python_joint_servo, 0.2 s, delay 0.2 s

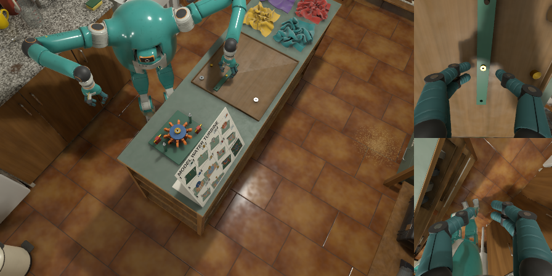R joints 119 98 -86 123 -69 89 -30, 387 -312 175, 1 0 -100, -18 -98 0, 28, tips 0 -23 145, 12 22 147, -12 22 147. L joints 104 122 -101 132 -85 71 -111, 297 431 51, 0 1 -100, -78 -62 0, 45, tips 0 32 146, 12 -30 147, -12 -31 147. Torso joints 442. Base. Camera 1327 -32 1520, -40 14 -91, 28 96 2
right.servo_j([2.072, 1.706, -1.497, 2.138, -1.211, 1.556, -0.524])
right.gripper.move(0.028)
right.move_thumb(0.000, -0.023, 0.145)
right.move_index(0.012, 0.022, 0.147)
right.move_middle(-0.012, 0.022, 0.147)
left.servo_j([1.823, 2.124, -1.761, 2.312, -1.478, 1.238, -1.939])
left.gripper.move(0.045)
left.move_thumb(0.000, 0.032, 0.146)
left.move_index(0.012, -0.030, 0.147)
left.move_middle(-0.012, -0.031, 0.147)
torso.move(0.442)
base.move(0.000, 0.000, 0.000)

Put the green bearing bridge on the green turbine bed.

right.gripper.move(0.029)
right.move_index(0.012, 0.023, 0.147)
left.servo_j([1.765, 2.087, -1.809, 2.301, -1.530, 1.142, -1.925])
left.gripper.move(0.028)
left.move_thumb(0.000, 0.022, 0.146)
left.move_index(0.012, -0.020, 0.147)
left.move_middle(-0.012, -0.023, 0.147)
